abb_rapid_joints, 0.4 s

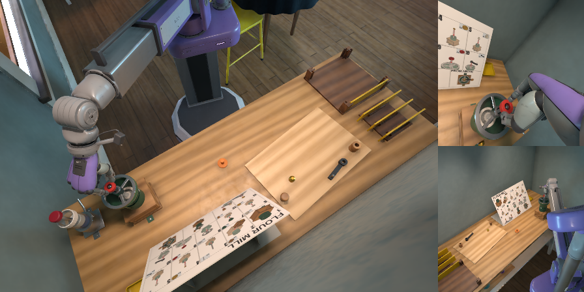R joints 28 103 204 -1 -66 2, 742 -360 258, 0 0 -100, 87 -50 0, 8, tips 15 26 122, 15 64 122, 7 33 70, -8 29 64, -17 31 57. Torso joints 642. Base. Camera 980 -52 843, -42 4 -91, 25 97 -8
MoveAbsJ [28.4,103.2,204.3,-1.0,-66.0,1.8], vmax, fine, tool0;
g_MoveTo 7.5;
Set_thumb [15.4,25.9,121.8];
Set_index [15.5,63.9,122.5];
Set_middle [6.8,32.9,70.4];
Set_ring [-8.0,28.9,64.1];
Set_little [-17.0,31.1,56.6];
Set_torso [642.3];
Set_base [0.0,0.0,0.0];

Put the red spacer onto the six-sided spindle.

MoveAbsJ [28.4,102.3,202.4,-1.0,-65.1,1.8], vmax, fine, tool0;
g_MoveTo 0.0;
Set_thumb [17.0,38.7,118.0];
Set_index [16.5,53.6,120.4];
Set_middle [6.8,32.9,70.3];
Set_ring [-8.6,29.3,62.5];
Set_little [-16.3,31.1,57.5];
Set_base [0.0,0.1,0.0];
